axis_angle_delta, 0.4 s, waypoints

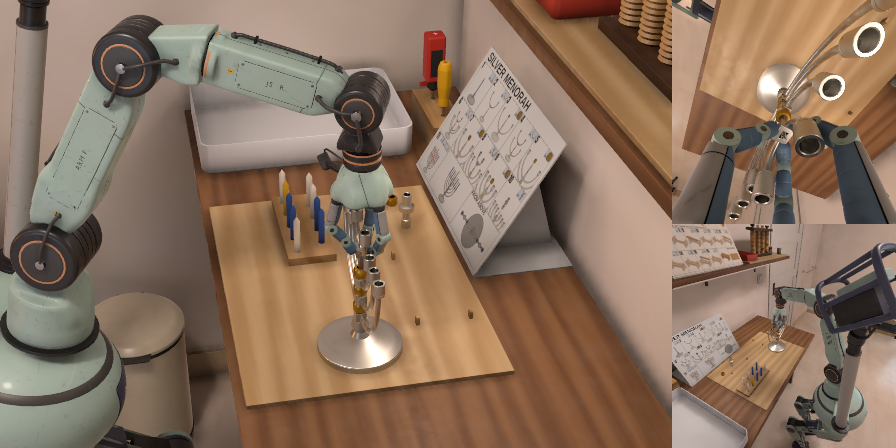R 431 -193 213, 0 0 -100, 100 -8 0, 18, tips 0 -15 145, 17 9 144, -16 9 144. Base. Camera 27 -1601 1201, 21 81 -54, 97 -25 0

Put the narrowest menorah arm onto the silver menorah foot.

position: 0.0 0.0 -2.3; rotation: -0.44 0.28 0.85 0.9; gripper: 0.4; thumb: 0.1 1.9 -1.1; index: -1.9 -1.5 -1.3; middle: 1.7 -1.2 -1.0
